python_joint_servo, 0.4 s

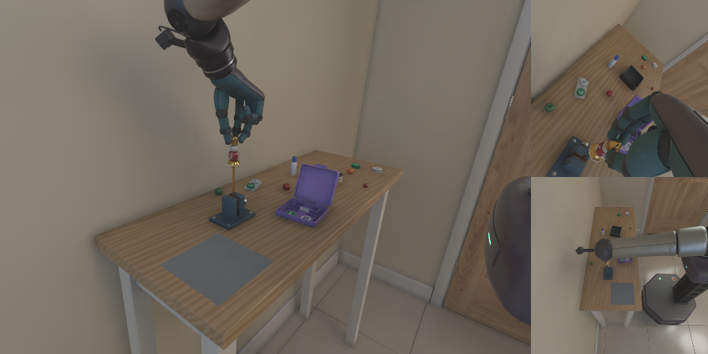R joints -50 53 -55 76 5 71 94, 592 69 186, 0 1 -100, 4 -100 -1, 12, tips 15 32 125, 24 59 126, 6 60 125, -10 40 66, -21 39 60. Torso joints 716. Base. Camera 189 494 322, 56 -75 -35, -79 -61 5
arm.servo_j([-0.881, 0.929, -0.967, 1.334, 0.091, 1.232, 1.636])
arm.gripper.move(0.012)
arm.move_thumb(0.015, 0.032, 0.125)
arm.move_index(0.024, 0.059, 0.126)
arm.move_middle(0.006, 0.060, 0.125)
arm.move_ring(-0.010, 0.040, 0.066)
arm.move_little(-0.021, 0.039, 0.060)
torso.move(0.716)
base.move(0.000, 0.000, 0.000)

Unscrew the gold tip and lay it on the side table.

arm.servo_j([-0.817, 0.581, -0.745, 1.747, -0.116, 0.462, 0.871])
arm.gripper.move(0.000)
arm.move_thumb(0.017, 0.051, 0.118)
arm.move_index(0.022, 0.051, 0.123)
arm.move_middle(0.006, 0.051, 0.121)
arm.move_ring(-0.010, 0.040, 0.061)
arm.move_little(-0.020, 0.040, 0.056)
